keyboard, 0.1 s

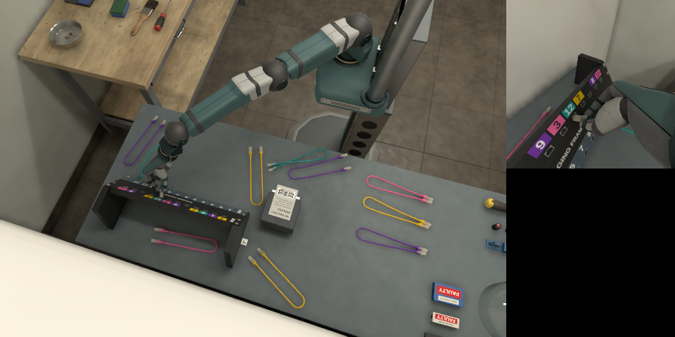R -372 1108 385, 9 83 -55, -97 20 15, 1, tips 15 36 124, 16 59 126, 7 45 63. Base. Camera 2090, -5 93 38, 100 5 0

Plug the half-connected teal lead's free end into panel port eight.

> x1 thumb 0 -1 1
